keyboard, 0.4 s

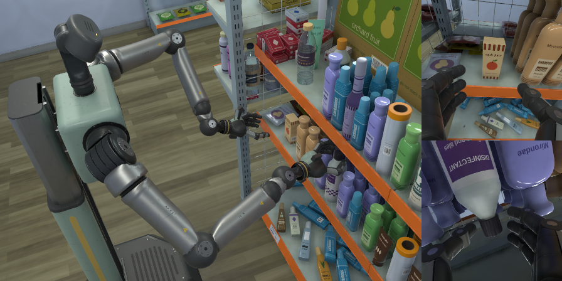R 328 1020 1043, 84 16 52, -48 -25 84, 46, tips 0 -33 145, 23 31 147, 0 31 147, -23 31 147. L 97 1126 1347, 90 35 27, 29 -1 -96, 77, tips 0 48 145, 23 -46 147, 0 -47 147, -23 -47 147. Camera 1240, -7 66 75, 99 10 0

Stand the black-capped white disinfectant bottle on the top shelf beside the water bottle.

R> d5 w1 x13 thumb 0 8 0 index 0 -8 0 middle 0 -8 0 ring 0 -8 0
